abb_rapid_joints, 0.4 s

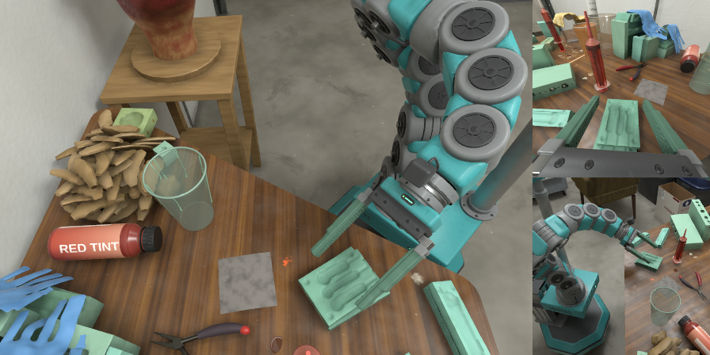R joints -42 -11 23 35 81 -27 96, 461 74 812, 87 -11 -47, -17 -98 -10, 80. Torso joints 191. Camera 617 145 1258, -35 -47 -81, -73 68 -8
MoveAbsJ [-41.9,-11.2,22.9,34.7,81.3,-26.9,96.3], vmax, fine, tool0;
g_MoveTo 80.0;
Set_torso [190.7];

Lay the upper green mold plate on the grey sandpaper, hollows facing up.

MoveAbsJ [-61.6,-11.4,17.9,32.4,98.4,-31.6,93.5], vmax, fine, tool0;
